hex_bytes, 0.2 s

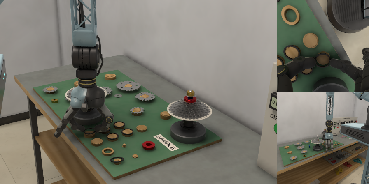R -165 707 1201, 0 100 0, -100 0 6, 33, tips 0 -30 158, 30 108 170, 0 27 160, -30 102 173. Camera 740, 0 42 91, 100 -1 0

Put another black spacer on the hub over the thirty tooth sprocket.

7F87FE6EE8008007FFE138008008008007ED809800800800800800800
